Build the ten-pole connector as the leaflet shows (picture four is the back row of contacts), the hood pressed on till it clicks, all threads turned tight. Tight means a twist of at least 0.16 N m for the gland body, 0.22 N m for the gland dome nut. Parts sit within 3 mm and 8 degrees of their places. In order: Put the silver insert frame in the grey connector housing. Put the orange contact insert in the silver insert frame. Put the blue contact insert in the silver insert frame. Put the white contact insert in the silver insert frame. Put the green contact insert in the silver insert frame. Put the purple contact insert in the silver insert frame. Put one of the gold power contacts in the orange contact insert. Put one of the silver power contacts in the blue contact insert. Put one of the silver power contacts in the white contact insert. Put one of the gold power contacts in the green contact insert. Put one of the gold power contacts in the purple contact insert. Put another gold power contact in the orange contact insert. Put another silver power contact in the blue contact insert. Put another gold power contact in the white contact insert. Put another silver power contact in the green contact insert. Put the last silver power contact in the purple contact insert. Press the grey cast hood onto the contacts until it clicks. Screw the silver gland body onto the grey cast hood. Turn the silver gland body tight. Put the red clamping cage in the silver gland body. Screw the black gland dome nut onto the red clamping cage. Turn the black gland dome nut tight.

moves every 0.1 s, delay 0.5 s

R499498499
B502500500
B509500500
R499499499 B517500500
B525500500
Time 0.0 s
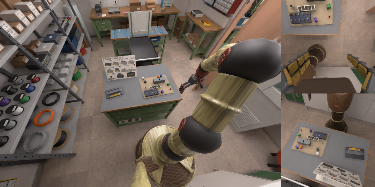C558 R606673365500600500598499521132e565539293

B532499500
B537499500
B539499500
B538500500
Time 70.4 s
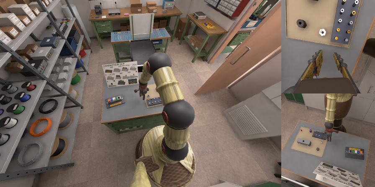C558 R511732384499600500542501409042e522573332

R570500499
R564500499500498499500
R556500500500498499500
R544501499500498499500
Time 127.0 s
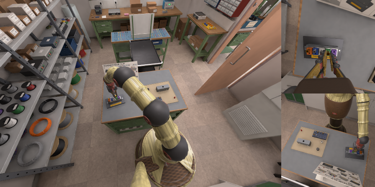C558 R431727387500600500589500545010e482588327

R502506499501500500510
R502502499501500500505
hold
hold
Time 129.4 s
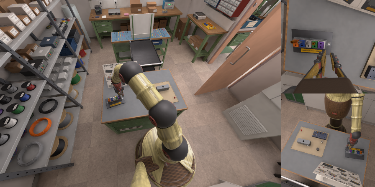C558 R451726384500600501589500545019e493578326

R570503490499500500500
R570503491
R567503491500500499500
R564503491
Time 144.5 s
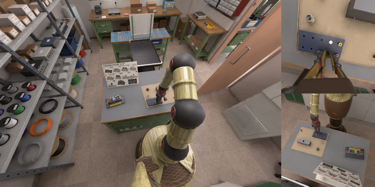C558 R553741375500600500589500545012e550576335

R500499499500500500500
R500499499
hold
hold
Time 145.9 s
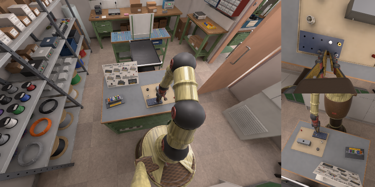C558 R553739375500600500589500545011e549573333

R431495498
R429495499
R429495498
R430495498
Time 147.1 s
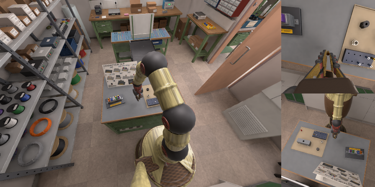C558 R488725376501600500589499545011e509568323

R431495499
R432495499
R438495499
R445496499
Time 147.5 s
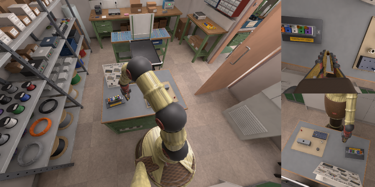C558 R463723376501600500589499545011e499571322

R457498499
R468500499
R481504499
R490507500
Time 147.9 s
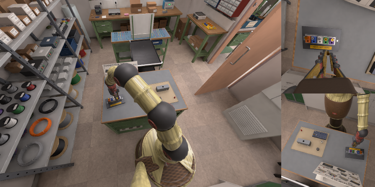C558 R431722376501600500589499545011e482581320

R497506499
R499503499
hold
hold
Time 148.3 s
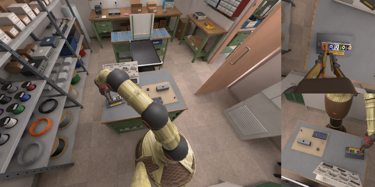C558 R414722376501600500589500545011e475587319

R502498499
hold
hold
hold
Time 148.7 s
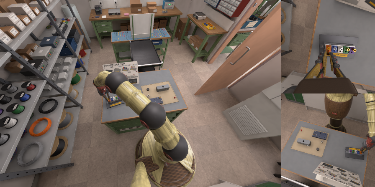C558 R412724376500600500589500545011e474589320

hold
hold
R502497499
R503497499
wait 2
R501498499
hold
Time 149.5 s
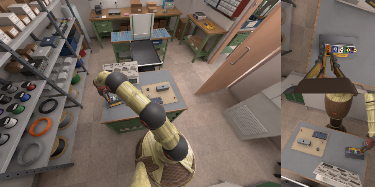C558 R412725376500600500589500545011e474590320

hold
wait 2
R501500499
R501501500
R501503500
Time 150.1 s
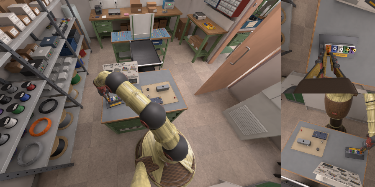C558 R412724376500600500589500545011e474589320

R501502500
R502503499
R502502499
R502501498
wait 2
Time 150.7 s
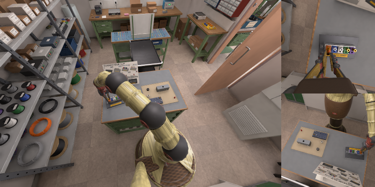C558 R412725376500600500589500545011e474590320

hold
R502503499
R502507499
R502508499
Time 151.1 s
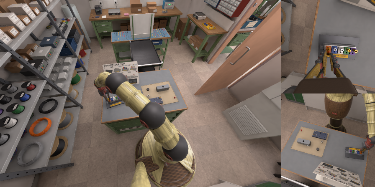C558 R412727376500600500589500545011e473591320

R501505500501500500510
R501502500501500500505
R501500499
hold
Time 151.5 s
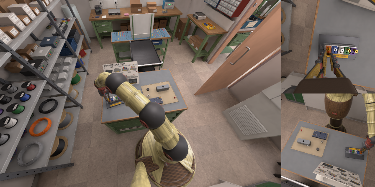C558 R412728376500600500589500545011e473592321

hold
hold
hold
hold
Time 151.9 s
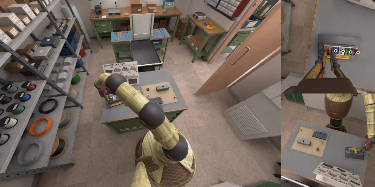C558 R412731376500600500589500545016e472594321

hold
R501493499
R502489499
R504487499
R510490498500500500505
R523494499
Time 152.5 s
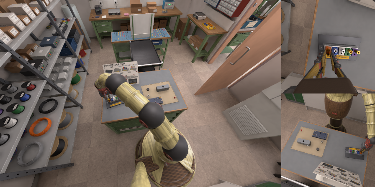C558 R412731376500600500589500545016e472594321

R537497499
R554499500
R565501499
R571501499
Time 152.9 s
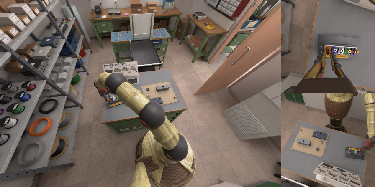C558 R413728376500600501589500545016e474591320

R571501498
R570501498
R570501498
R571501498
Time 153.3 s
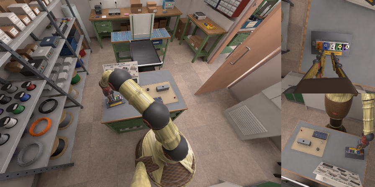C558 R426728376500600501589500545021e480585321

R571501499
R571501499
R571502499
R571501499
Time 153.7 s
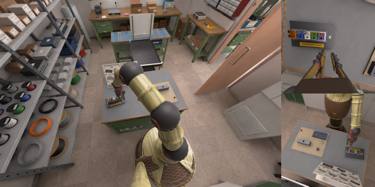C558 R454729375499600501589500545021e493577323

R571502498
R570501499
R570501499
R567501499
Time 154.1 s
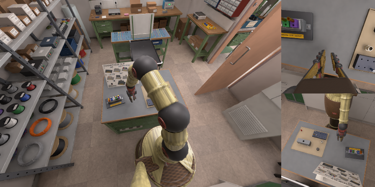C558 R482730375499600501589500545021e508571325

R563501500500500499500
R553503499
R543504499
R531507499
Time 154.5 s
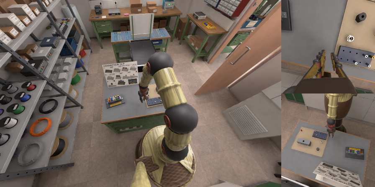C558 R514731374499600501589500545021e528569328

R521509500500500499500
R510508500
R503504500
hold
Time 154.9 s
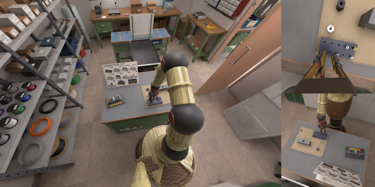C558 R535732374499600500589501545021e539569329

R500499499
hold
hold
hold
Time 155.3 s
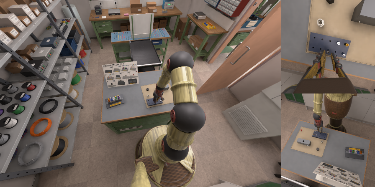C558 R545736373500600500589500545021e544571331

hold
R499498499
R499499499
hold
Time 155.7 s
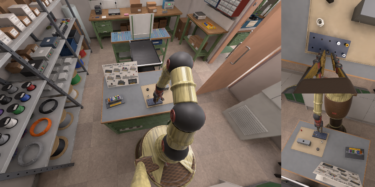C558 R545737374500600500589500545021e544572331

R500499499
hold
hold
hold
hold
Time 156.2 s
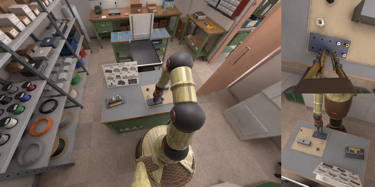C558 R545737374500600500589500545021e544572331

hold
R500501499
R500504499
R500506499
R500506499500500500487
R500506499
R500505499
R501502499
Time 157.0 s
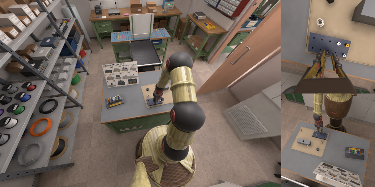C558 R545738374500600500589500545021e544572331

hold
hold
R500499499500500500494
R500499499500500500494
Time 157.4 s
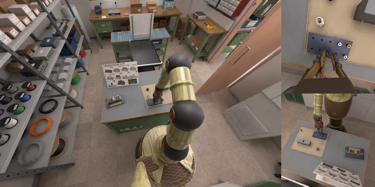C558 R545741374500600500589500545021e544575333

R500499499500500500495
hold
hold
hold
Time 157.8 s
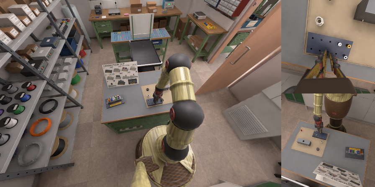C558 R545741374500600500589500545011e544575334

hold
hold
hold
R500492499
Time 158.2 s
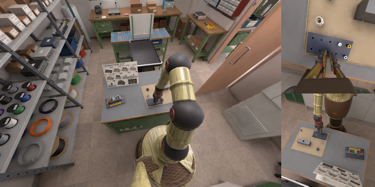C558 R545741374500600500589500545011e544575334

R500485499
R500477499
R499476498
R492480500
R481489499
R464493501
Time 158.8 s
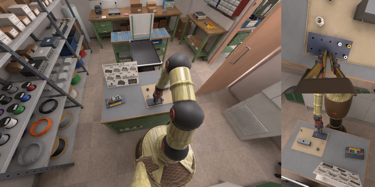C558 R545740373500600500589500545011e544575333

R448494501
R436493501
R431493500
R430492500
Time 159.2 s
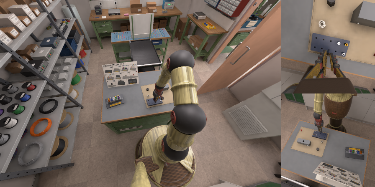C558 R542732374500600500589500545011e543568329

R430492501
R430492501
R430492502
R430492501
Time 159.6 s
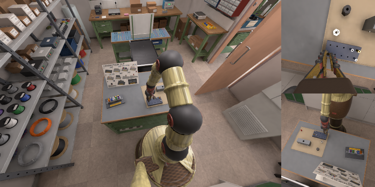C558 R521730374501600500589499545011e531568327

R431492501500500501500
R431492502
R431492502
R430492502
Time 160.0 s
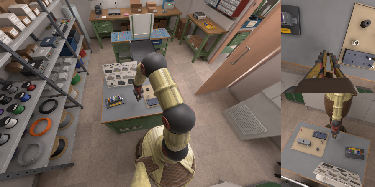C558 R492727376501600500589499545011e515568325

R431492501
R434493501
R439493501
R448495501
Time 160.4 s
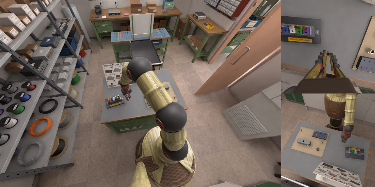C558 R464724377501600500589499545011e501572323

R459498501
R472503501
R481506500
R491505499
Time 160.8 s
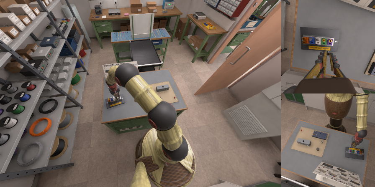C558 R436722378501600500589499545011e487578321

R498503499
hold
hold
hold
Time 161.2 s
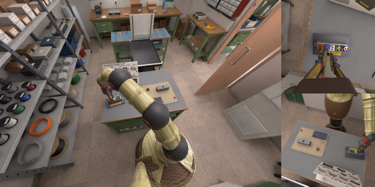C558 R420723378501600500589499545011e479585321

hold
hold
hold
hold
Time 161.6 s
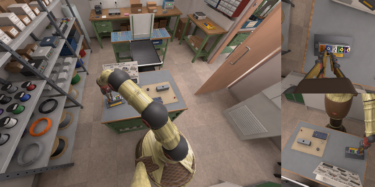C558 R419725378500600500589500545011e477588321

R503497499
hold
hold
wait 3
R501498499
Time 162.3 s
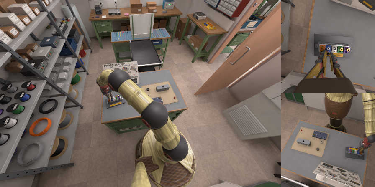C558 R419724378500600500589500545011e477588321

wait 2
R501500499
R501502499
R501503499
R501502499
R502502499
R502502499
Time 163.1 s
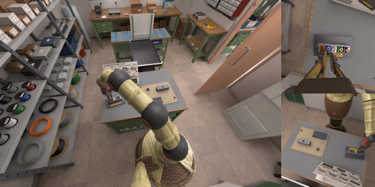C558 R419724378500600500589500545011e477588321

R502501499
hold
hold
hold
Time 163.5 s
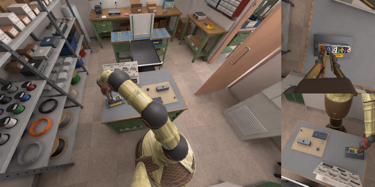C558 R419726378500600500589500545011e477589321

R501503499
R501507499
R501508499
R501505500501500500510
R501502500500500500505
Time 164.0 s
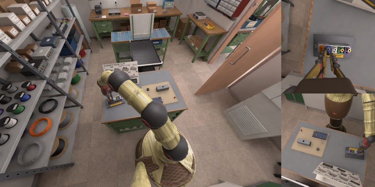C558 R419727378500600500589500545011e477590322

R502501499
Re496504505
hold
hold
